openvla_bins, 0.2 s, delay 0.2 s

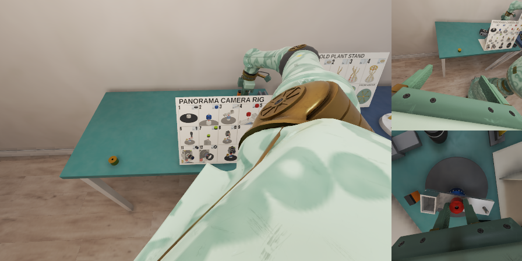R 256 -178 827, 0 64 77, -7 77 -64, 30. L -542 187 117, 23 -15 96, 94 27 -19, 110. Base. Head -54 50. Camera 634, 0 -64 -77

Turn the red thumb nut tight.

128 128 128 128 184 193 0 128 128 128 128 128 128 255 128 128 128 128 128
